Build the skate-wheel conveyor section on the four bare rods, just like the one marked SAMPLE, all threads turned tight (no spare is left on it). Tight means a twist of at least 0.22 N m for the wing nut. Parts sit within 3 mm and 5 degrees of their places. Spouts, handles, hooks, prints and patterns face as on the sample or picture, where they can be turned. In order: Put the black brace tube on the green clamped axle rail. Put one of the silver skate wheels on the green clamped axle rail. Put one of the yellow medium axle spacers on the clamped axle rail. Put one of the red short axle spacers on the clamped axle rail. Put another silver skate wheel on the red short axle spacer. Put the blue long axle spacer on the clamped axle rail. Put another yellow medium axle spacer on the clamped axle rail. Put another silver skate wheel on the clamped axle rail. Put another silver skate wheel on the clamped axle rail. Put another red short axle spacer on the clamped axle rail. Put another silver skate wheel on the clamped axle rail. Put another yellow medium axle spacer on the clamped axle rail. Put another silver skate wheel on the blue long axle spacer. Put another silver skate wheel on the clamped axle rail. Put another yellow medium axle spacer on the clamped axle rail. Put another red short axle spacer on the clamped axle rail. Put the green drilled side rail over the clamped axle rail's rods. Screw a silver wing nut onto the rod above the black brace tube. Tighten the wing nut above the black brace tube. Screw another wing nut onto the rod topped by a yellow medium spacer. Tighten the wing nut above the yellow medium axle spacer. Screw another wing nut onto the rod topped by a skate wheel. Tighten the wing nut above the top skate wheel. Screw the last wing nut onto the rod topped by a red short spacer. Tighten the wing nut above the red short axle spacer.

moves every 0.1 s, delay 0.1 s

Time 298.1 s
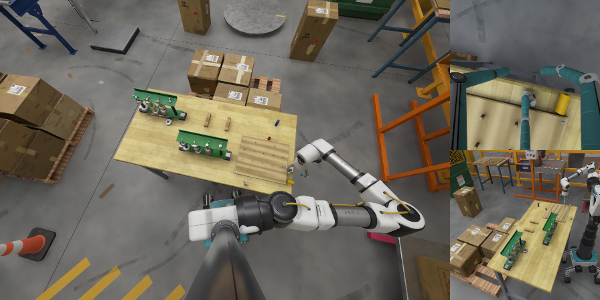C569 R611753317524597500452512413062t500463699i533519700m468520700e639648247

hold
hold
hold
hold
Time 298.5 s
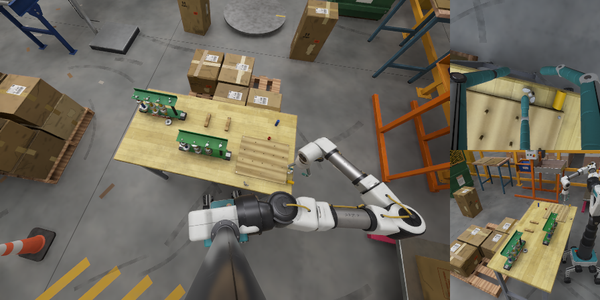C569 R611748317524597500452512413063t500463699i533519700m467519700e639649245

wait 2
R500499503
R501499506
R502499509
R502499510
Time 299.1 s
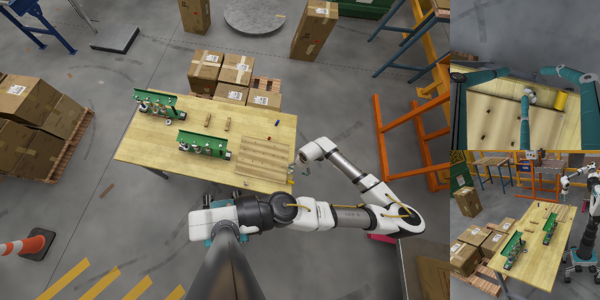C569 R611748318524597500452512413062t500463699i533519700m467519700e639649246

hold
R500498504
hold
hold
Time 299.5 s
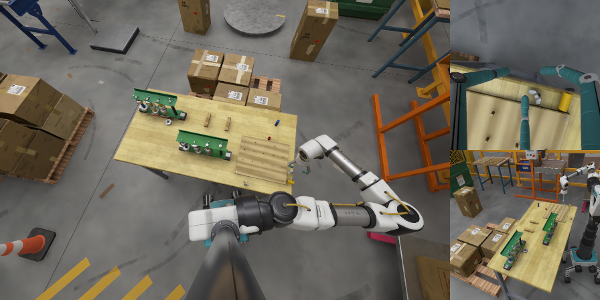C569 R612748320524597500452512413062t500463699i533519700m467519700e639649248

hold
R500505499
R500511499
R500517499
R499518498
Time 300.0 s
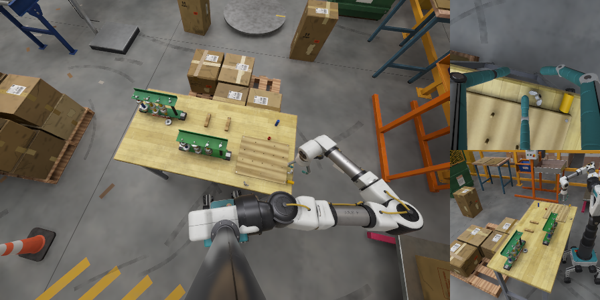C569 R612749321524597500452512413062t500463699i533519700m467519700e639649249

R497516494
R496512488
R494506482
R493502479
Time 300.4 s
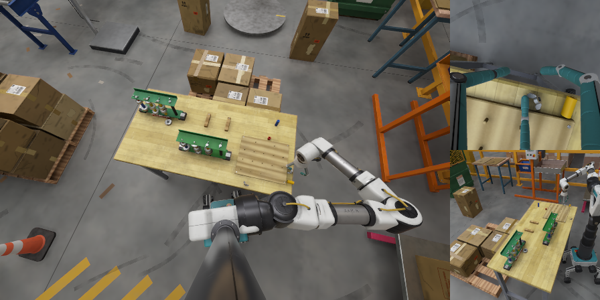C569 R612755319524597500452512413062t500463699i533519700m467519700e639649250

R493500476
R493498476
R495491481e498496478
R496484487e497498481
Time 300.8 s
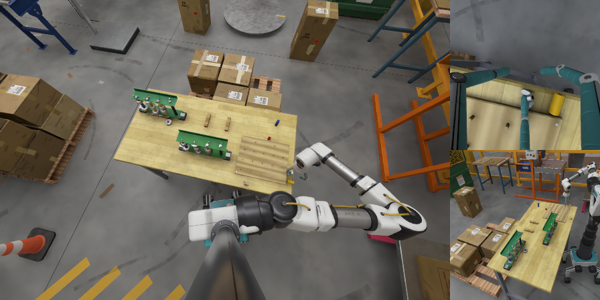C569 R610755312524597500452512413062t500463699i533519700m468518700e638648246

R498478494
R498478498
R499483500
hold
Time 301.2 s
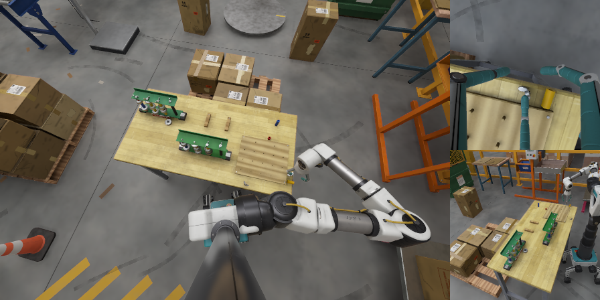C569 R610749310524597500452512413062t500463699i533519700m468519700e638647240

R499495500
hold
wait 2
R500496503
R502493507
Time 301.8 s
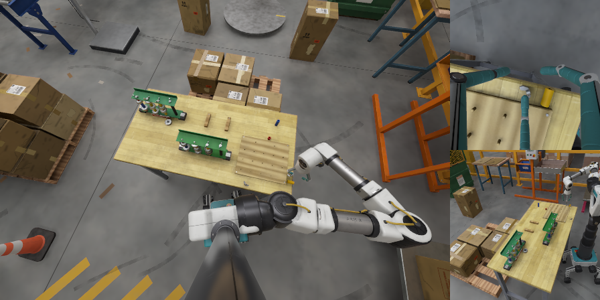C569 R610747310524597500452512413062t500463699i533519700m468519700e638646240

R504496512
R505500514500501500500
R504503511
hold
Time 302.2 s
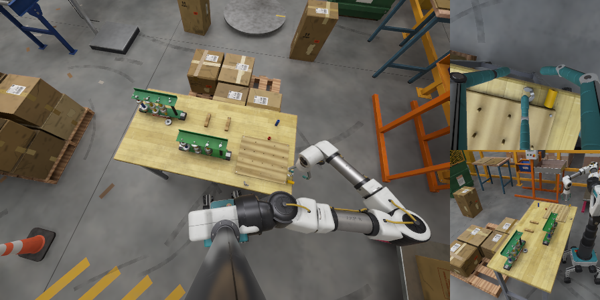C569 R611746313524597500452512413062t500463699i533519700m468519700e638647242

hold
hold
hold
R499504500
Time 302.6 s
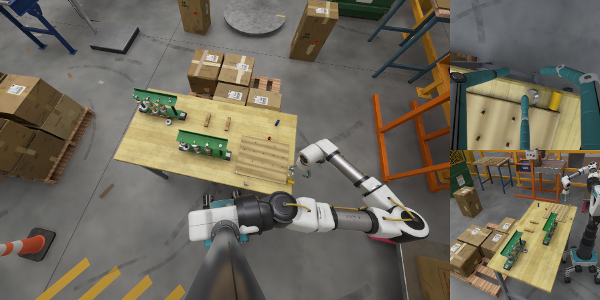C569 R612747315524597500451512414062t500463699i533519700m468519700e638647243

R499510500
R499515500
R498518499
R497516495
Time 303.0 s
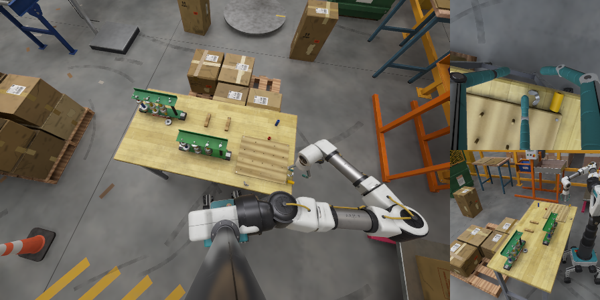C569 R612750315524597500451512414062t500463699i533519700m468519700e638647244

R496512490
R495507485
R494503480e498499484
R493500477
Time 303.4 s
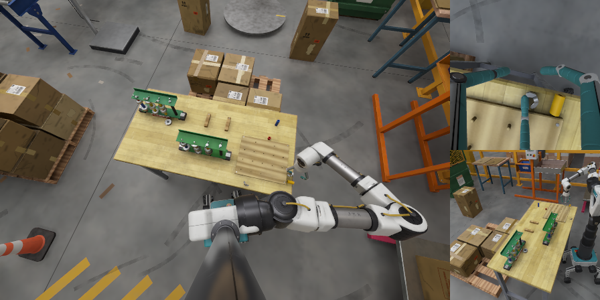C569 R611754313524597500451512414062t500463699i533519700m468519700e638647245

R493498477
R494491482
R496483490
R498478496
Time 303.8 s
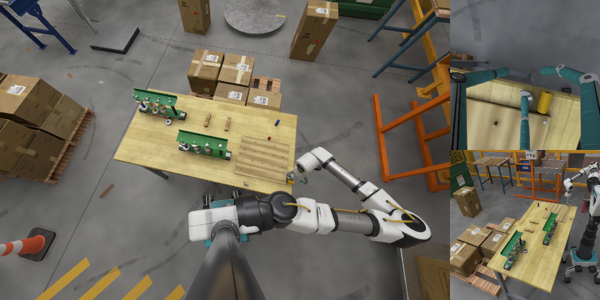C569 R609754306524597500451512414062t500463699i533519700m468519700e638646240

R499477499
R499484500
R499490500
hold
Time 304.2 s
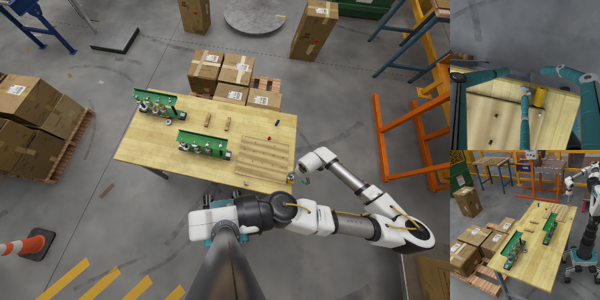C569 R609748305524597500451512414062t500463699i533519700m468519700e637645236

hold
hold
hold
R499496500501502500500t500505500i495497500m505497500
R498494500501505501500t500511500i490494500m510494500
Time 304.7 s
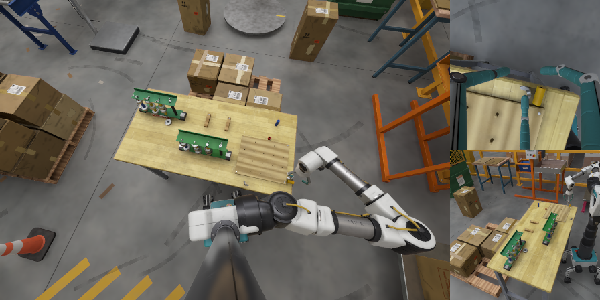C569 R609747305524597500451512414062t500463699i532519700m468519700e637645236

R495494499503513504500t500512500i490494500m510494500
R493496499505522506500t500504500i495497499m505497499e498503487
R491499499506531508500t500501500i499499500m501499500e498506485
R489501499506538510500t500502499i497498499m503498499
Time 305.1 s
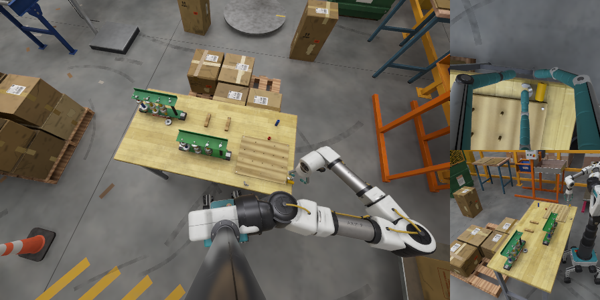C569 R608746305521598500442513420039t500474699i523513699m478513699e637645234

R488502498506541511500t500508498i490494497m510494497
R488502498505543511500t500501500i499499500m502499500
R488502498504541511500t500504500i494497499m506497499e496506486
R489501498503537510500t500497502i505503502m495503502e496505488
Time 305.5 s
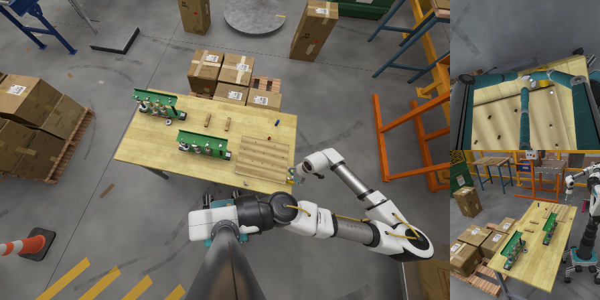C569 R604747305509600500410508456029t500478698i518510698m483510698e636647230

R491501499502529508500t500498501e497505489
R494500499501521506500e497504493
R496500500500513503500
hold
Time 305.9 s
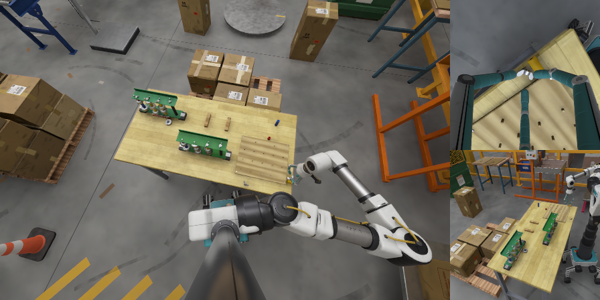C569 R601748305501600501401501487035t500476700i521512699m479512699e635649227

hold
hold
hold
R499499500500496500500t500503500i498499500m502499500
R499500500500491500500t500505500i496498500m504498500
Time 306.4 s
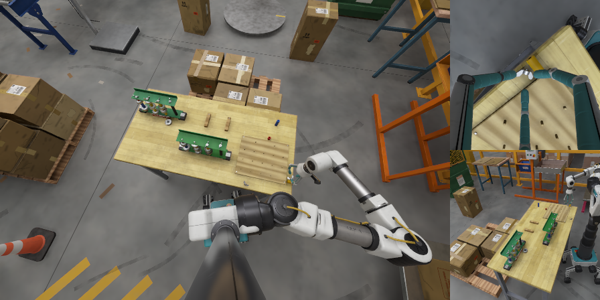C569 R601748305500600500400500490036t500476700i521512699m479512699e635649227

R500501501500484500500t500505500m504498500
R501502501500477500500t500504500i496498500m504498500
R503502502500471500500t500504499i496498499m504498499e500500501
R503503502500466500500t500508498i491495497m509495497
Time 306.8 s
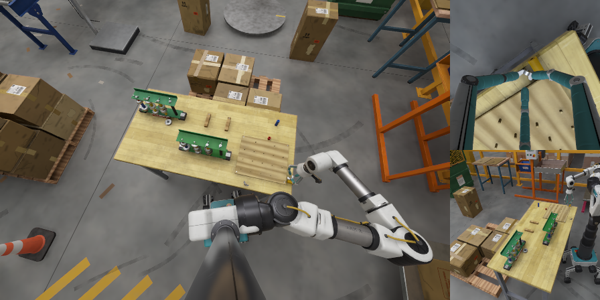C569 R601749305500600500403500477026t500481700i517510699m483510699e635648228

R504503502500464500500t500501500i499499500m501499500
R503504502500463500500t500498501m498501501
R503503502500465500500t500496501i504502502
R503503501500468500500e500500501
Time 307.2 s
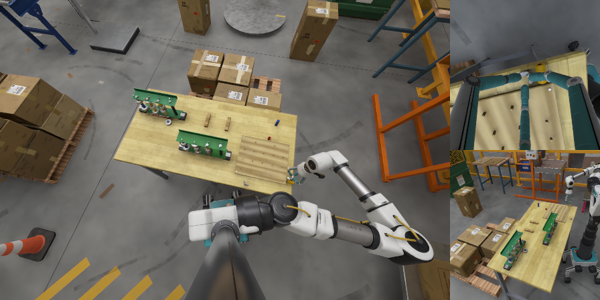C569 R602750306500600500415500447016t500486699i512507698m488507698e635647228

R502502501501474500500
R501502501501481500500
R500501500501489500500
R500500500500494500500
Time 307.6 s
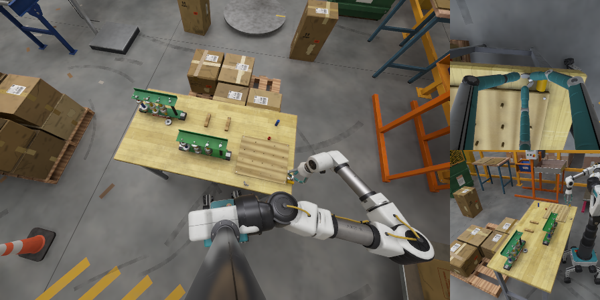C569 R603751306499600500439500421021t500483699i515508699m485508699e635647229

hold
hold
hold
hold
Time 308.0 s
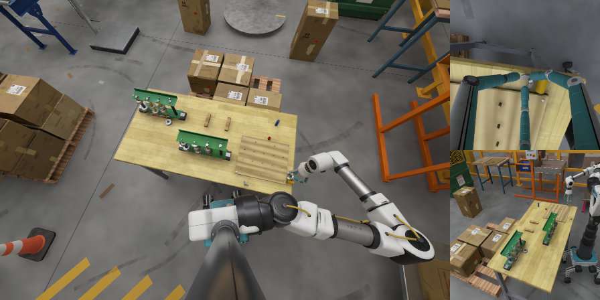C569 R604751306499600500443500418021t500483699i515508699m485508699e635647229

R499503500500501499500
R499506500
R499509499
R499509499500501500500
R499509499
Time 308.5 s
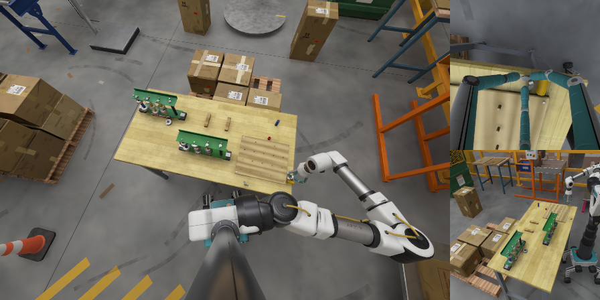C569 R604753306500600500442500418021t500483699i515508699m485508699e636647230

R498508500
R498506500
hold
hold
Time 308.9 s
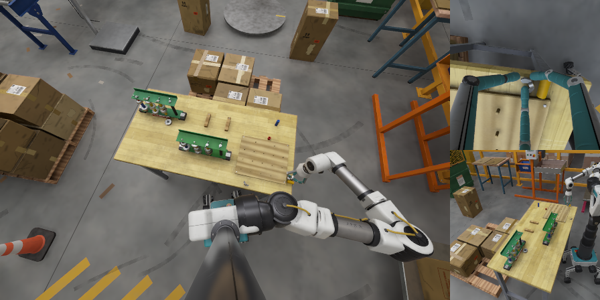C569 R604756306500600500442500419021t500483699i515508699m485508699e636647231

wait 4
R499498500
hold
hold
Rt500504500i496498500m504498500
hold
Rt500504500i496498500
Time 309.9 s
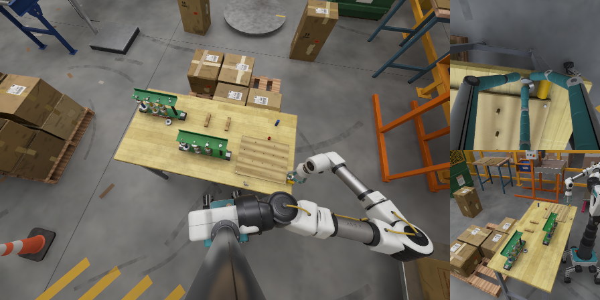C569 R604756306500600500442500419020t500484699i514508699m486508699e636647231

Rt500501500i499499500m501500500
Rt500505498i494496497m505497498
Rt500504499i495497498
hold
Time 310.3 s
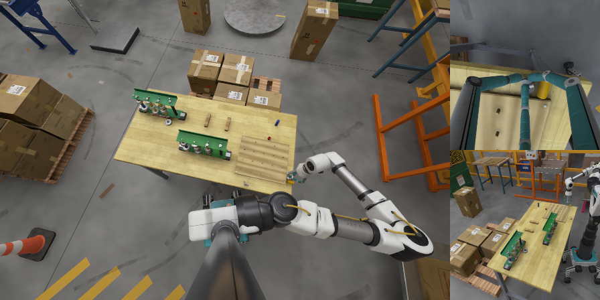C569 R604756306500600500442500419011t500488699i510505699m490506699e636647231

Ri496499499
Rt500504499i495498499m506496498
Ri494498498
R499498500i494497498m507496498
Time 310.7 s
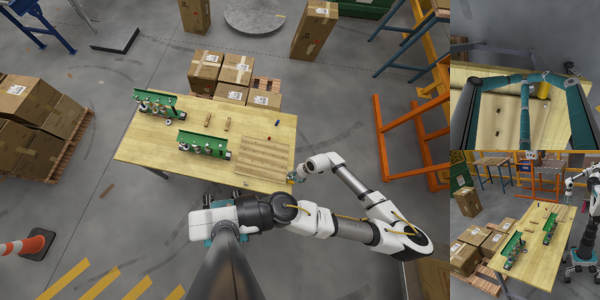C569 R604756306500600500442500419010t500489699i510505699m490506699e636647231

R499496500
R499493500t500504498
R498491500m507496497
R498489500i494497498
